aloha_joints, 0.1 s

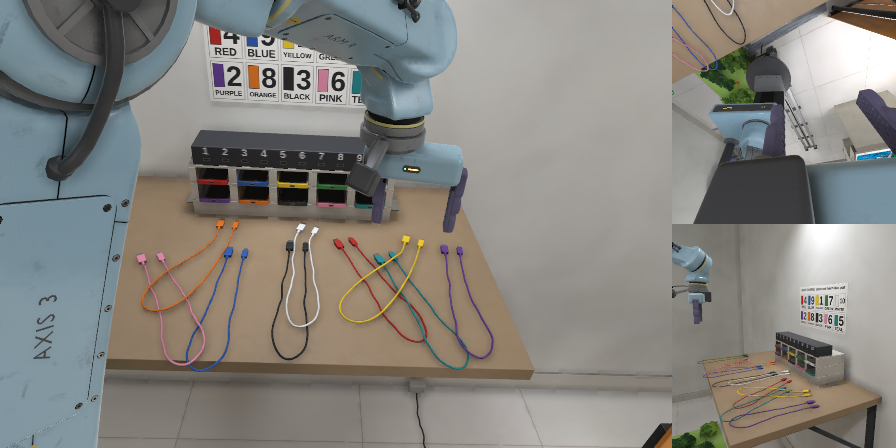R joints 34 12 19 99 -30 84 -50, 468 -145 318, -3 -2 -100, 20 -98 1, 72. Torso joints 537. Camera 15 -242 609, 78 27 -56, 36 -93 5
[0.600, 0.214, 0.324, 1.726, -0.518, 1.466, -0.870, 1.00, 0.537]

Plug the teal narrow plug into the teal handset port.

[0.510, 0.292, 0.353, 1.682, -0.538, 1.444, -0.771, 1.00, 0.537]
